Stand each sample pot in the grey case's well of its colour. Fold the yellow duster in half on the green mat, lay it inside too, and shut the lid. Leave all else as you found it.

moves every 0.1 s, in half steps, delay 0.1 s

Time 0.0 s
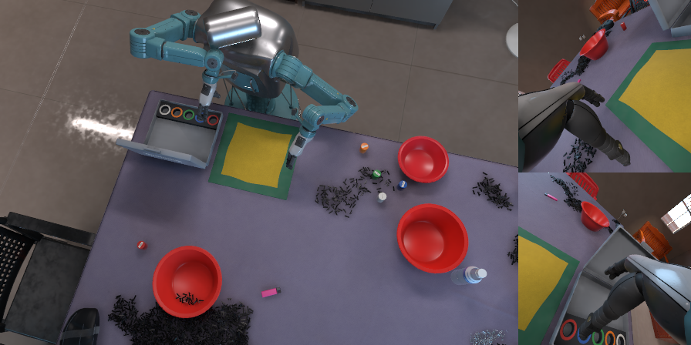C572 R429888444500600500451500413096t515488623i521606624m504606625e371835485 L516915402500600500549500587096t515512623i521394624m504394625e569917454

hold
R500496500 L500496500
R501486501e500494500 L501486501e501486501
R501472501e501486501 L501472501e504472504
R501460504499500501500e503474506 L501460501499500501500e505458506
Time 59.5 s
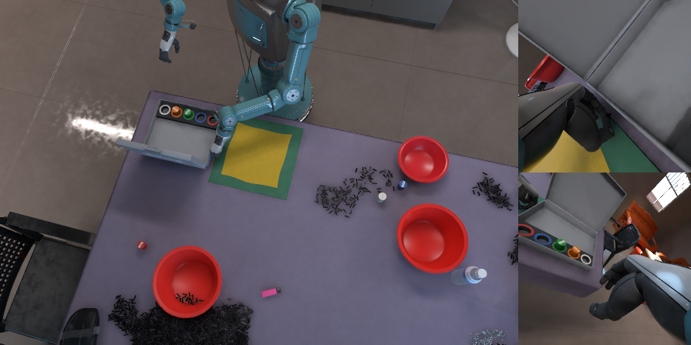C572 R380905518500600500440500420041t515519624i521575625m504575626e363834601 L430950419501600503548497588000t518459604i520449604m507457572e510896466

L500502500i499494504
Lt499504503i498493504
Lm500500501
Lt500501500i499495502
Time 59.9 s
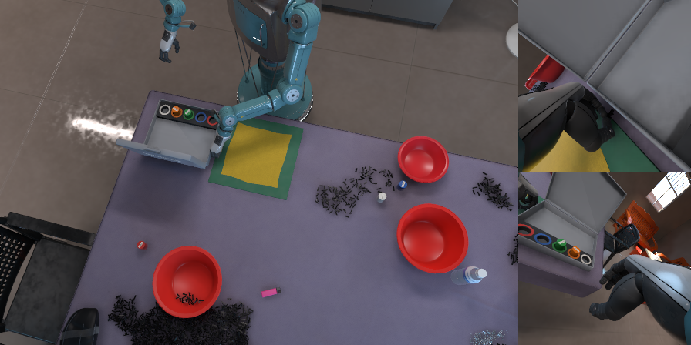C572 R380905518500600500440500420041t515519624i521575625m504575626e363834601 L430950420501600503548497588000t517463607i519444607m506457574e510896466

Li499496502
Lt500499499
Lt500499500i499497502
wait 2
L501500499t500507500i499490502
L501496499t500508500i498488501
L500494497i498489501
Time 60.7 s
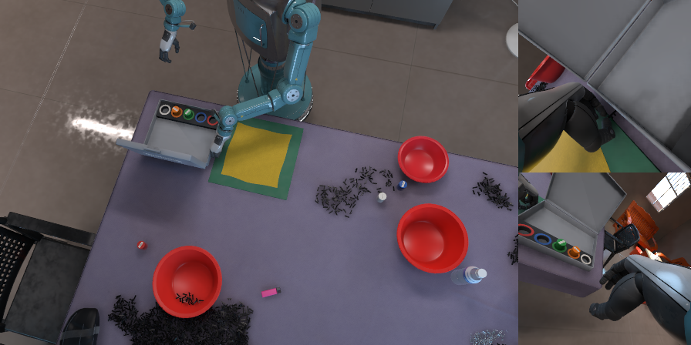C572 R380905518500600500440500420041t515519624i521575625m504575626e363834601 L430949420501600503548497588006t518467606i518436609m506457574e510896466

L499492499t500503500i499493500
L497492500500498500500i500502499
L499494501499494501500i501505499
L497498503500494503500i501506499
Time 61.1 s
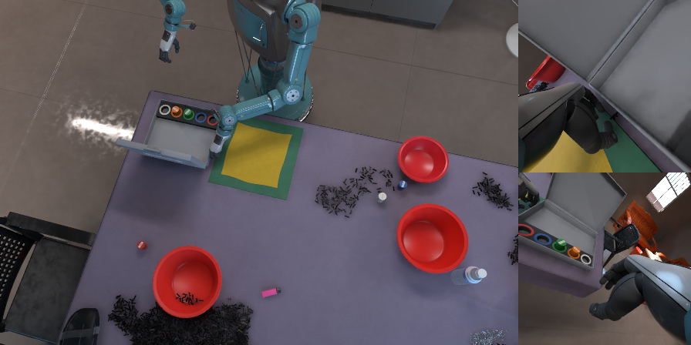C572 R380905518500600500440500420041t515519624i521575625m504575626e363834601 L430948419501600502546497589010t518470606i517433609m506457574e510896466

L497500503501494501500
L497500500501494501500
L497500500499494501500
L499502501499494501500
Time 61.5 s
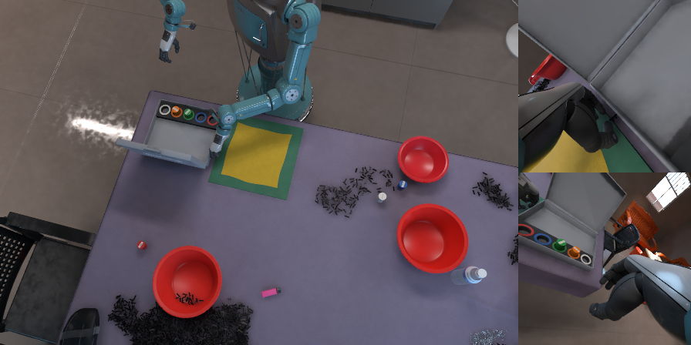C572 R380905518500600500440500420041t515519624i521575625m504575626e363834601 L429948420499600503542498591009t518470606i518436608m506457574e509896467

L497502503501494501500
L499500501501494501500
L497500500501494501500
L497502503500494503500
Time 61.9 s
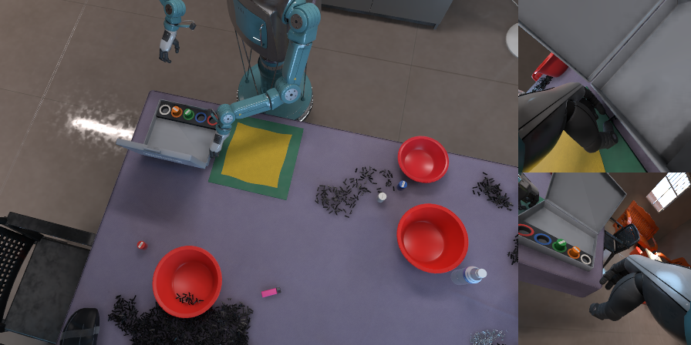C572 R380905518500600500440500420041t515519624i521575625m504575626e363834601 L429948420498600503538497592009t518470606i518436608m506457574e508897468

L497500503499494501500
L497500503500494500500
L497500500501494501500
L499502501501494501500
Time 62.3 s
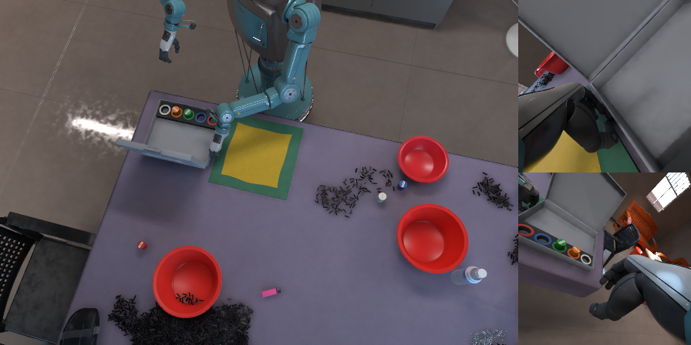C572 R380905518500600500440500420041t515519624i521575625m504575626e363834601 L428948420497600503534498594009t518470606i518436608m506457574e507897469

L499502501500494503500
L497500503
L497500503500496500500
L496500501500494500500
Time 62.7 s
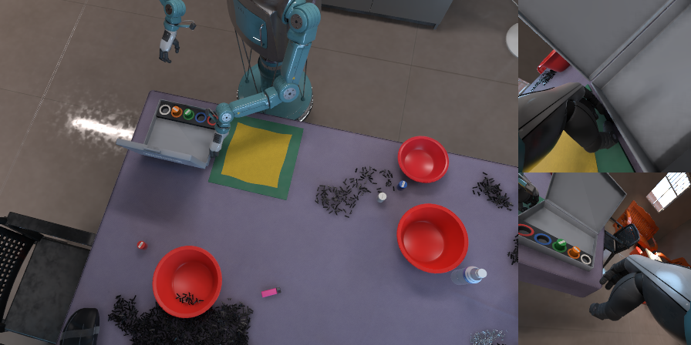C572 R380905518500600500440500420041t514519624i521575625m504575626e363834601 L428948421496600503531498595009t518470606i518436608m506457574e506897470

L497502500500494503500
L499504501500494503500
L499506501
L500508500500496500500
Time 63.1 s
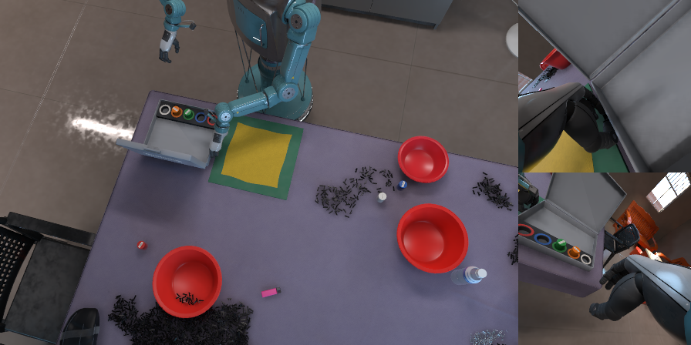C572 R380905518500600500440500420041t515519624i521575625m504575626e363834601 L427949421494600503527498596009t518470606i518436608m506457574e505898471

L500510500
L500510500
L500510500
L500508500
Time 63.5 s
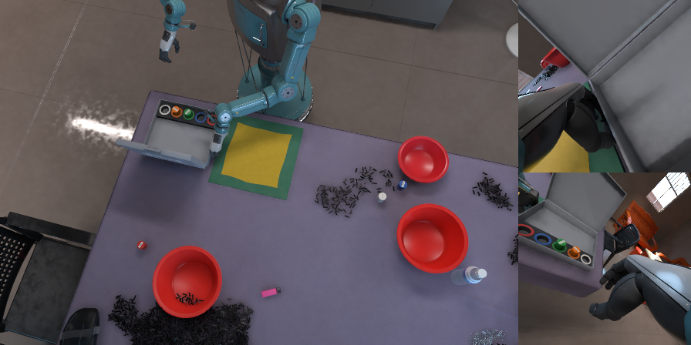C572 R380905518500600500440500420041t515519624i521575625m504575626e363834601 L427951421494600503526498597009t518470606i518436608m506457574e505898471

L500508500
R500500500 Li500502499
L500500500t500498499i501505498m500500497
Lt500495498i501507497
L501500499t500494497m500500497
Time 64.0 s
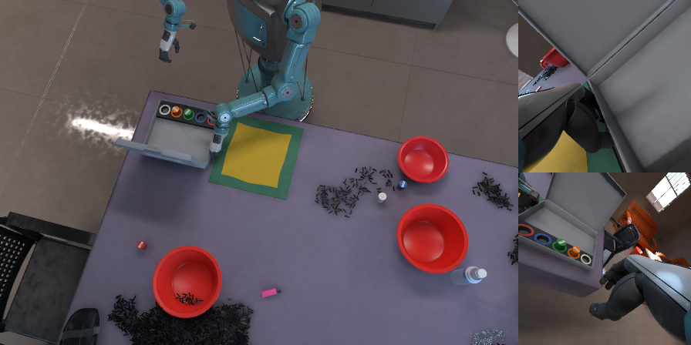C572 R380905518500600500440500420041t515519624i521575625m504575626e363834601 L427951421494600503526498597006t518469606i518439607m506457573e504898471

Lt500494498m500500497
Lm500500497
Lt500497500i500504500m500500497
Lt500499500i500503500m500500497
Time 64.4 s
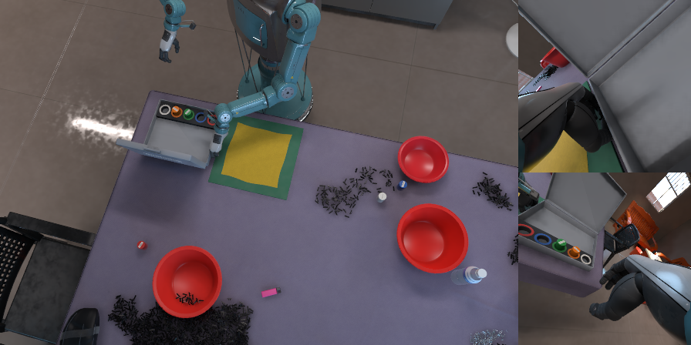C572 R380905518500600500440500420041t515519624i521575625m504575626e363834601 L427951421494600503526498597000t518463604i519443605m506457569e504898471

Lt500508503i499492503m500500503
Lt499510503i498489503
Li498489503
Li499497501m500500502
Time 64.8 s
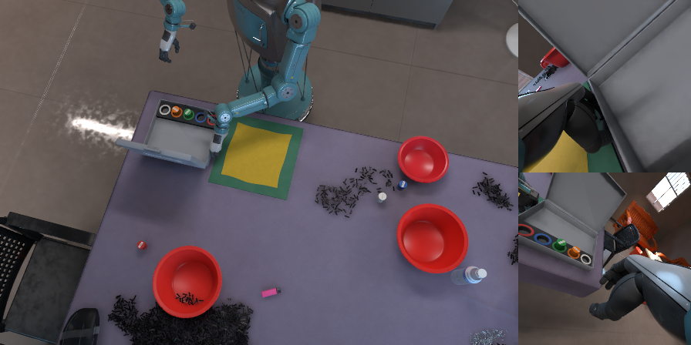C572 R380905518500600500440500420041t515519624i521575625m504575626e363834601 L427951421494600503526498597007t518469606i518437608m506457571e504898471

Lm500500503
hold
hold
L501502501503500500500i500502500
L501500501507500499500
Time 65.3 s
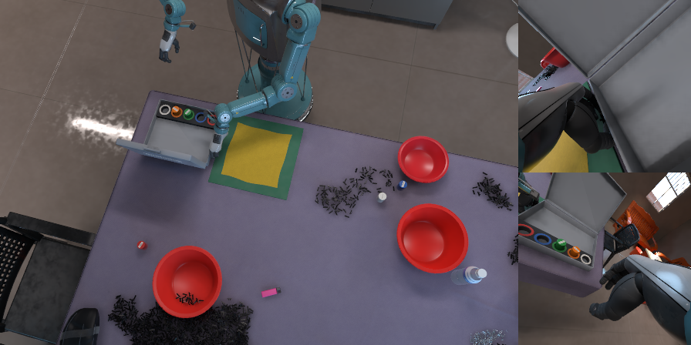C572 R380905518500600500440500420041t515519624i521575625m504575626e363834601 L427951421494600503526498597010t518471606i517435608m506457574e504898471

L501500501507498499500i500502499
L501500501507498499500t500500501
L501500501507498499500t500499500
L501500501507498499500
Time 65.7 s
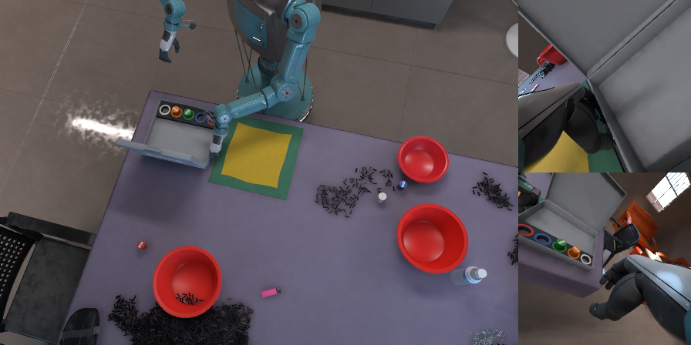C572 R380905518500600500440500420041t515519624i521575625m504575626e363834601 L427951421495600508525493597010t517472607i518436608m506457574e503897470

L501500501507498499500t500498499
L503500500507498499500
L503500500509498497500i500502500
hold
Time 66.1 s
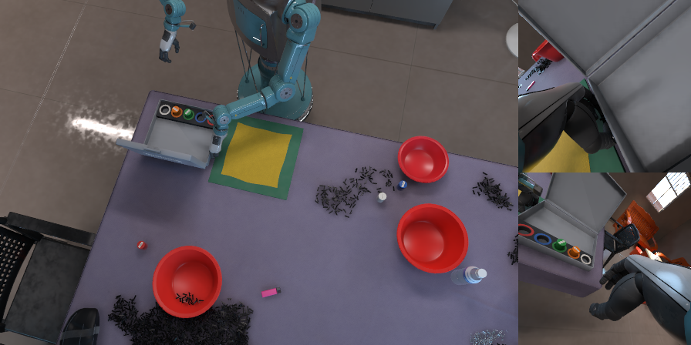C572 R380905518500600500440500420041t515519624i521575625m504575626e363834601 L427950422496599513524488596009t517470606i518436608m506457574e502896469

L501504501504496499500
L501506501504496499500
L503508500
hold
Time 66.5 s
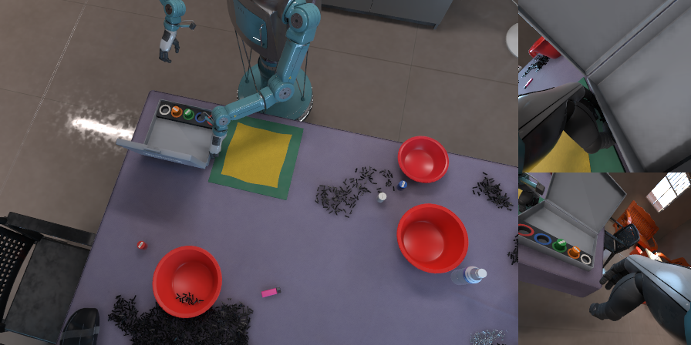C572 R380905518500600500440500420041t515519624i521575625m504575626e363834601 L427950422496599516523485596008t517469606i518437608m506457574e501895469

hold
hold
L504490502
L504474502
L506460500i500500499
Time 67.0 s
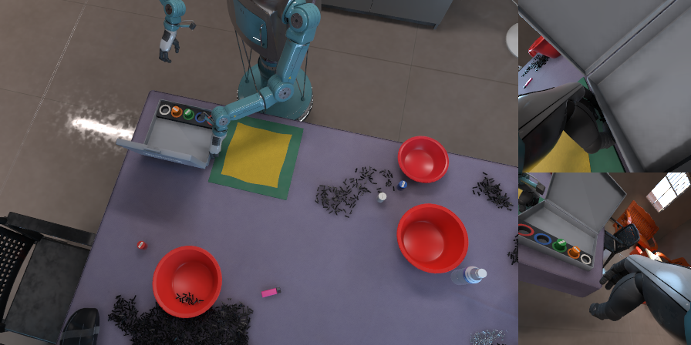C572 R380905518500600500440500420041t515519624i521575625m504575626e363834601 L427949422497599516522485596007t517469606i518437608m506457574e501895469

L508450500i500499500
L521436499500502500500
L532422503500506500500
L541420514497516500500
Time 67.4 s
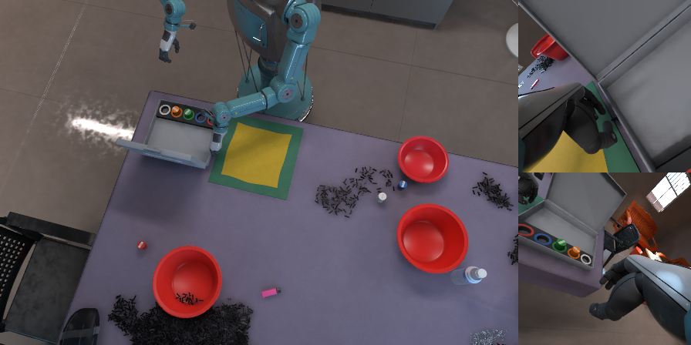C572 R380905518500600500440500420041t515519624i521575625m504575626e363834601 L430937422496599516523485596008t517469606i518437608m506457574e506896467

L544428527494528500500
L542440537493534501500
L540450540493536501500e561498487
L537456540493536498500
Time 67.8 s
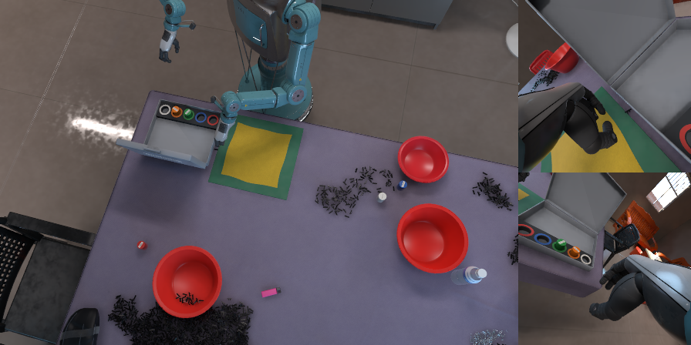C572 R380905518500600500440500420041t515519624i521575625m504575626e363834601 L440923428498599512542490590008t517469606i518437608m506457574e519896464

L535458538493536498500
L537458540493536501500
L537458540493536501500
L535458538493536501500
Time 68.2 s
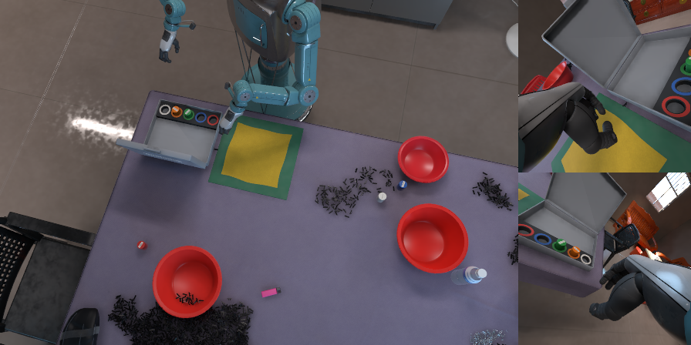C572 R380905518500600500440500420041t515519624i521575625m504575626e363834601 L448913436500600506564496577008t517469606i518437608m506457574e530894462

L531462534494534500500
L524472526496526501500
L516482518497516500500
L508490509500508500500
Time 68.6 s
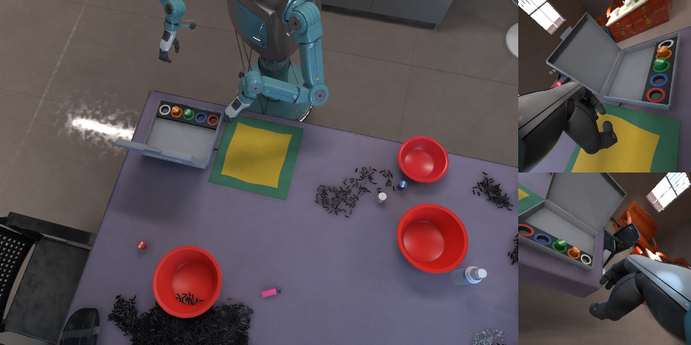C572 R380905518500600500440500420041t515519624i521575625m504575626e363834601 L454906442500600501579499561008t517469606i518437608m506457574e537892461

hold
hold
L500500500
hold
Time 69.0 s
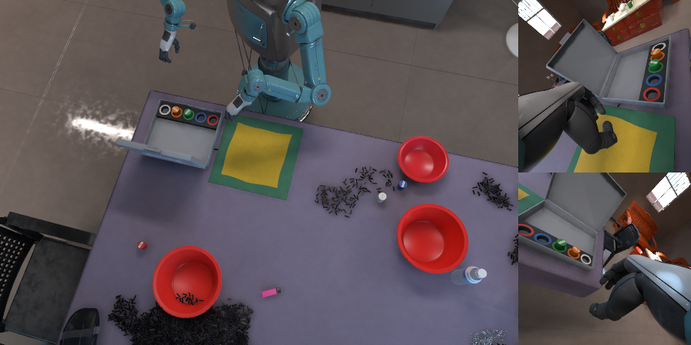C572 R380905518500600500440500420041t515519624i521575625m504575626e363834601 L454905443500600501580499560008t517469606i518437608m506457574e538892460

Lt501503504i499496506m500500504
Lt501514514i499483515m499498519
Lt502529518i501468517m498478542
Lt500536513i502464509m498445546
Li505476501m499446530
